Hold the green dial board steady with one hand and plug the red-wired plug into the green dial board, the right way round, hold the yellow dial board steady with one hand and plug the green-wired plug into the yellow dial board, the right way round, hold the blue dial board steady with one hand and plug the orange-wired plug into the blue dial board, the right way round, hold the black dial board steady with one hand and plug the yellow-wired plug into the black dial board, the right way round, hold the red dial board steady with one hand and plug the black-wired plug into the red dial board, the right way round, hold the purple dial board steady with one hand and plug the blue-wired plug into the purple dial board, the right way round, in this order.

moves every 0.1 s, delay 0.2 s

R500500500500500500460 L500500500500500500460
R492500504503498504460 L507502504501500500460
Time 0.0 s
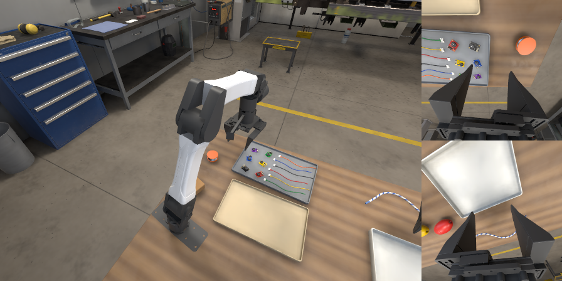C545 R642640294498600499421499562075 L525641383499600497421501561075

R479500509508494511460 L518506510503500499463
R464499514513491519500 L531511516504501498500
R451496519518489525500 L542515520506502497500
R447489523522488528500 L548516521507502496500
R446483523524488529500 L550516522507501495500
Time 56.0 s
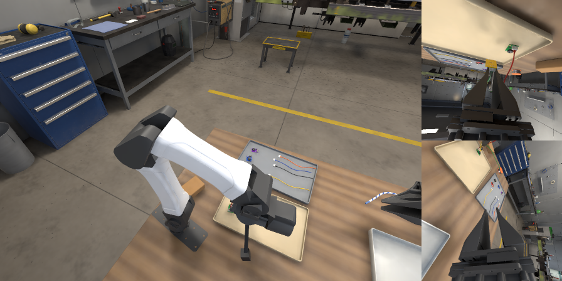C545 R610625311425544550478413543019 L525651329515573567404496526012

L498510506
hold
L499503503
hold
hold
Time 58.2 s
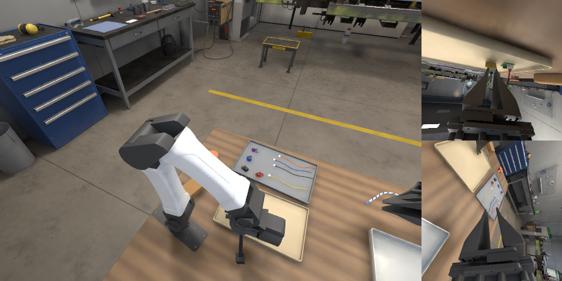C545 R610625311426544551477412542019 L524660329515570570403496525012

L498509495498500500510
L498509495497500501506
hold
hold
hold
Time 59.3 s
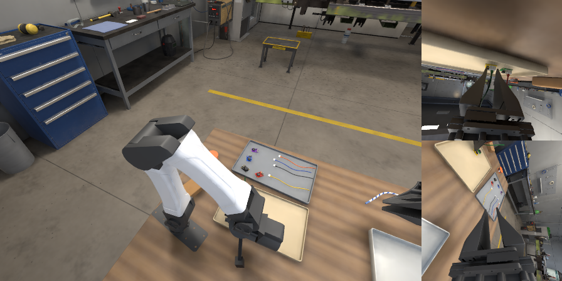C545 R610625311426544551477412542019 L523663328515570569403496525018

L510454482495499497500
L517446479491497496506
L529449483485496497500
L538459492481495499500
L543471507481495502500
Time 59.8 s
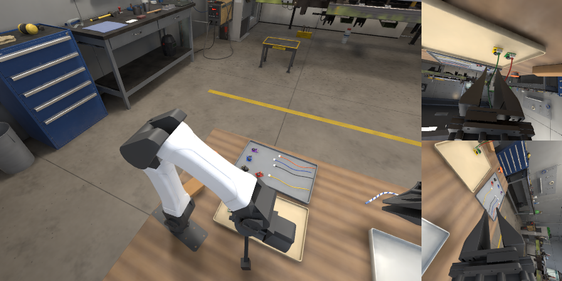C545 R610625311426544551477412542019 L527646322515575565403499523024

L541480520483497505500
L537490534485499507500
L532499545486499508500
L525505556486500507500
L519508562486500504500
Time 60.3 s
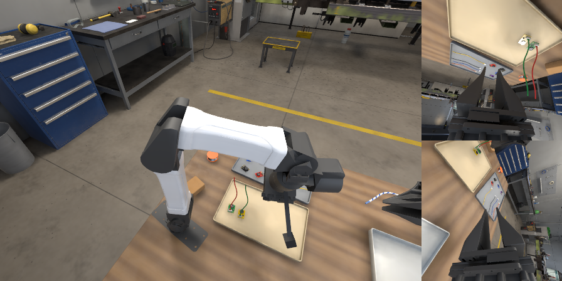C545 R610625311426544551477412542019 L547635329506591541401499516024

L513513565487500502500
L508519564488501502500
L501524563488501501500
L494527563489500500500
L487527563489500499500
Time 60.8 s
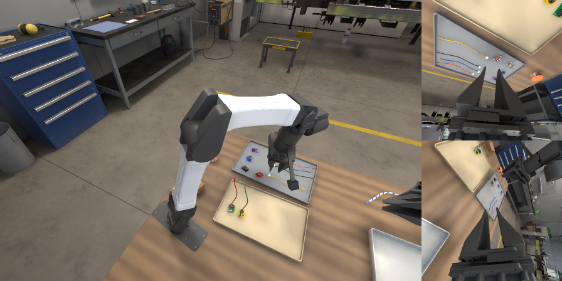C545 R610625311426544551477412542019 L552641358497598520402493517024

L483526560490501498500
L482527553492501497500
L483528543494500496500
L487528527495500497500
L493525514496500499500
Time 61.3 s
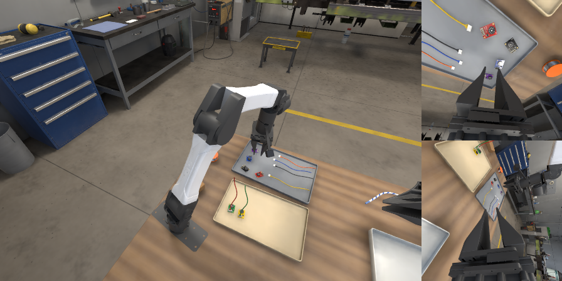C545 R610625311426544551477412542019 L545652383497600505402496518024

L497518506
L499512501
hold
hold
hold
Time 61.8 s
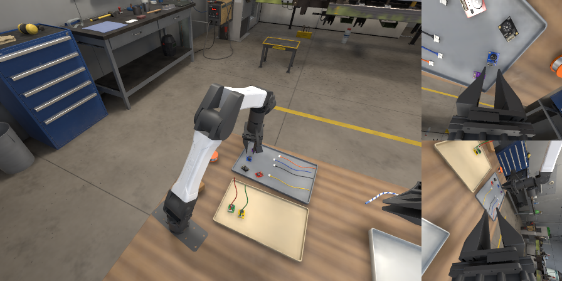C545 R610625311426544551477412542019 L542660390498600501402498517024

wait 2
L502512497
L503515496
L503516496
L504514496
L504512497
L504511497
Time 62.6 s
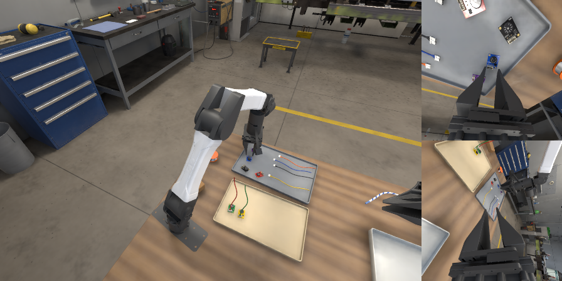C545 R610625311426544551477412542019 L542663390498600500402498518024

L504510496
L503510496
hold
hold
L503508497498499499485
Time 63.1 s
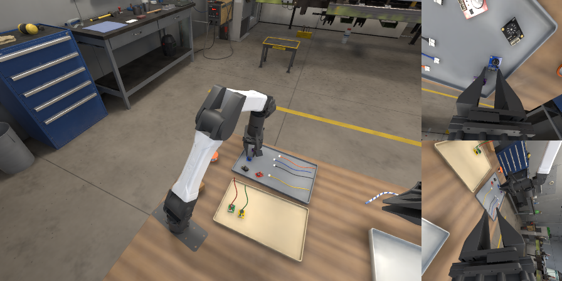C545 R610625311426544551477412542019 L543664390498600501402498518024

hold
hold
L503508497498500500496
hold
hold
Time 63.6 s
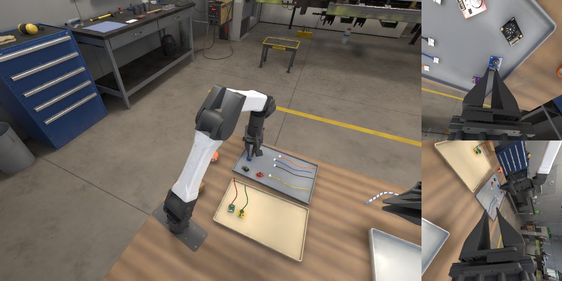C545 R610625311426544551477412542019 L543664390498600500402498518012

R503497500 L504485499500501499500
R502497500503499497500 L506464498501505497500
R497499500502498498500 L513454490501518495500
R492502500500496499500 L519455479502533493500
R490503500500495499500 L524465471503544492500
R489504500501494499500 L525475469503549491500
R490504501501495499500 L525482468503550491500
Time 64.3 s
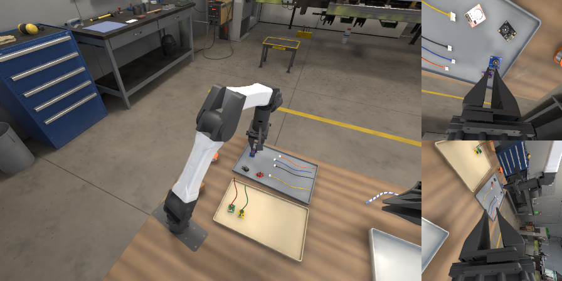C545 R609625311425544550476412541019 L546653386501600499408501539012

R491505501501495500500 L524485469503550491500
R491505501501495500500 L524487467503551492500
R491505501501495500500 L524488466504551492500
R490504501501495500500 L526488465505551491500
R490504501501495500500 L527487464505550489500
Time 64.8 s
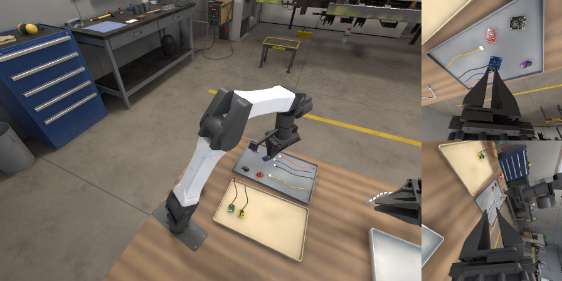C545 R605626311422543545471411535019 L558646370514599497477506597012

R491504501501495500500 L529486463505550489500
R491504500501495500500 L527485461505550489500
R491504500501495500500 L527485459506550488500
R490503501501495500500 L526486458506549487500
R490503501501495501500 L527487454506549486500
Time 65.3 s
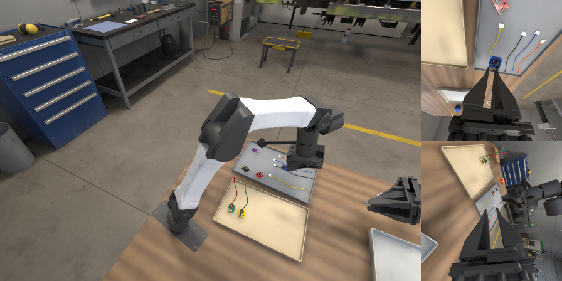C545 R601627312420543541467410530019 L571641352522597489559496580012

R490503501501495501500 L527487449506549486500
R491503501501495500500 L524485444506550485500
R491502502502495500500 L520483443506549485500
R489500502502496500500 L514482447505543486500
R486500503502497500500 L510482454504536487500
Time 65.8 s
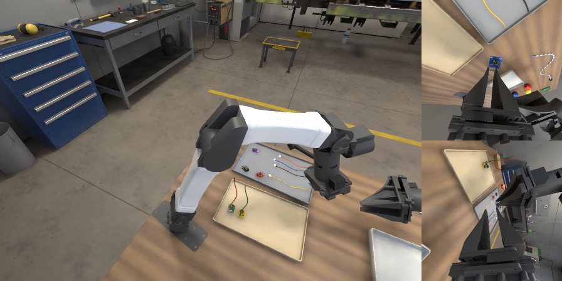C545 R597629312417543536465410526019 L582637331528594478596476517012

R484502504502498500500 L505486469503524490500
R483503503 L502490482501513494500
R488500502
R493496501
hold
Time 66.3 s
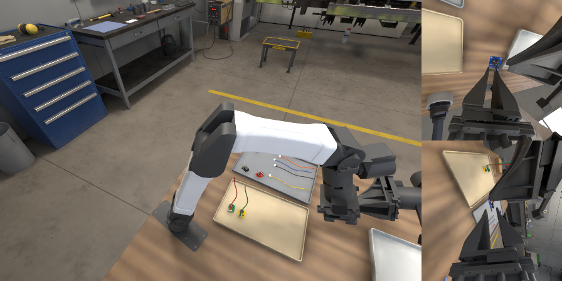C545 R591631313416543533463410523019 L586632314528591470586462467012

hold
hold
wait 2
R495499503502498501500
R493502506502497501500
R490502506
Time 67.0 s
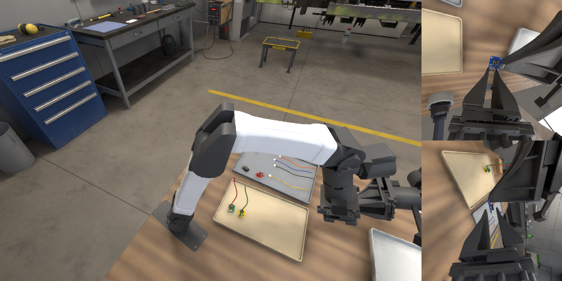C545 R590631314416543533463410522019 L586632313528591470586462467012

R489501505
R490502504
R491502502
R493500501501500501500
R494498501
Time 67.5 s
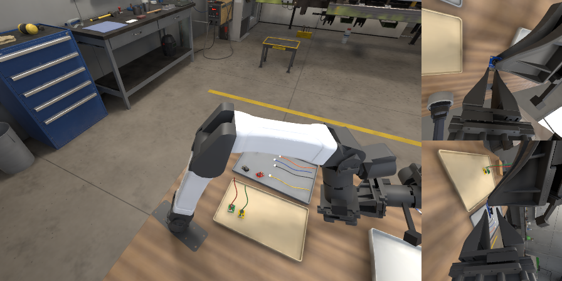C545 R586633316415542532463410521019 L586632313528591470586462467012

R495496500
R496495500
hold
R497495500502500501481
hold
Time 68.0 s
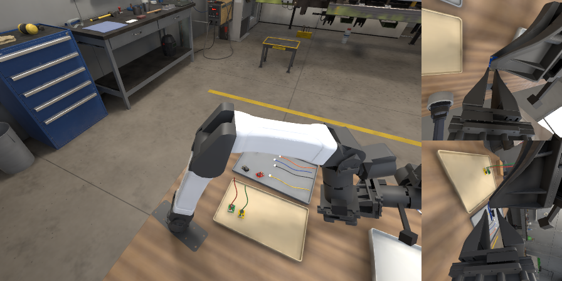C545 R585634316415542532463410522019 L586632313528591470586462467012

hold
hold
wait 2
L500494497499502497510
hold
hold
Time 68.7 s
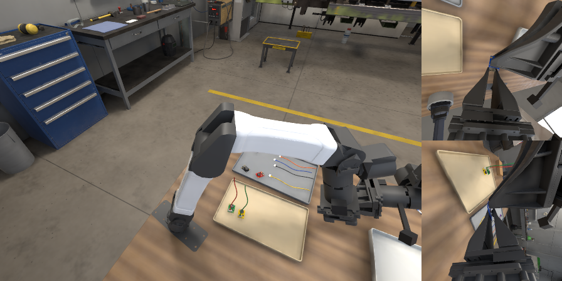C545 R585634316415542532463409522007 L585632314528591470586462467013

hold
R497497498499501500500 L499488504500498498500
R496499494493502500500 L497475516501492499500
R493501489483505501500 L498473534501482500500
R489502485472509503500 L505483556501472502500
R484499484464512505500 L506501568500466505496
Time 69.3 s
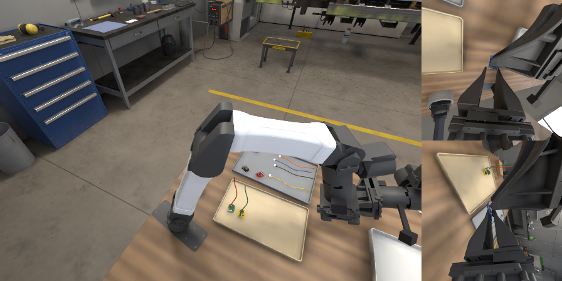C545 R585634315415543531464410526007 L585630315528591471588463469022

R481494486461513506500 L505516571499463507500
R479489488461514506500 L500526569498463508500
R478487489461515506500 L498531569498464508500
R478486490460515505500 L498532569498464507500
R478487490461515504500 L496532567499464505500
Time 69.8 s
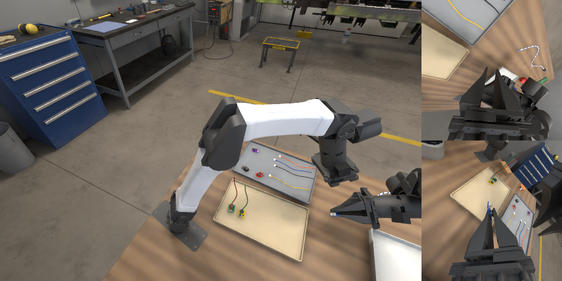C545 R577633310415549520486443581007 L587632348533594489592471526018

R479489490462515503500 L492534565499465505500
R480491490462515503500 L486539563498466505500
R482494491465514502500 L484542559498469505500
R485496491470512501500 L483541549498473506500
R489497491478508500500 L487536536499480505500
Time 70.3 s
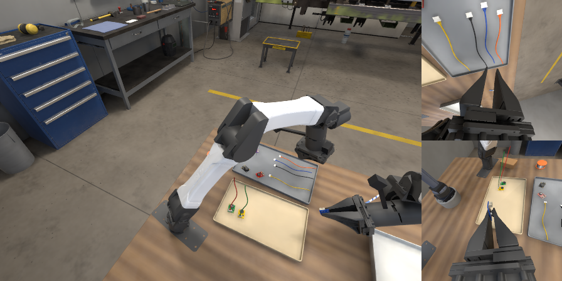C545 R567627307415551510514504599007 L582649378525597502565481574018

R492498493486505500500 L490530523499487505500
R495499494492502500500 L493522513499493504500
L497514507
hold
hold
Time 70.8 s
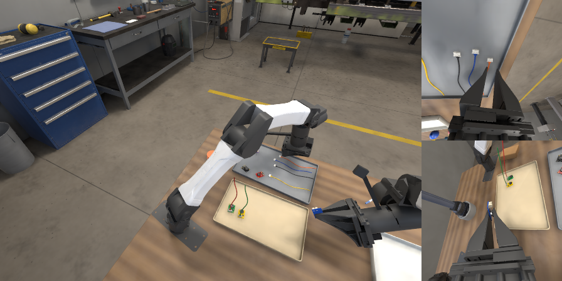C545 R563627305415552505524531592007 L577661390517598504546488588018

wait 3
L496509501500498503500
L494512500499497504500
L492513500498496505500
L493512498
L495511499
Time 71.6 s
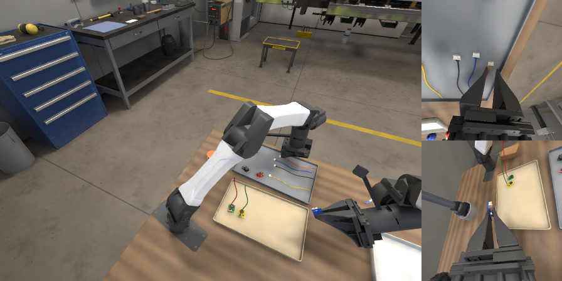C545 R563627305415552505524531592007 L576664389514599504545490589018

L495511500499499503500
L495511501
L496512500499499504500
hold
hold
hold
